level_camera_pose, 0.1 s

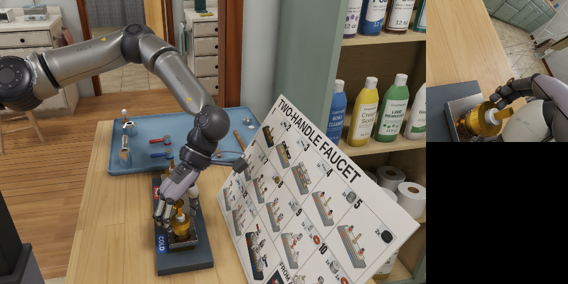R -71 477 515, 0 100 0, -76 0 -64, 47, tips 12 10 104, 20 69 105, 6 69 105, -9 34 55. Base. Camera 1438, -1 50 86, 100 1 0
R482619379500600500424500436047t500500500i500500500m500500500r500500500 B500500500

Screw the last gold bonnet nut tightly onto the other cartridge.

R482619379500600500424500436043t501505500i500496500m500496500
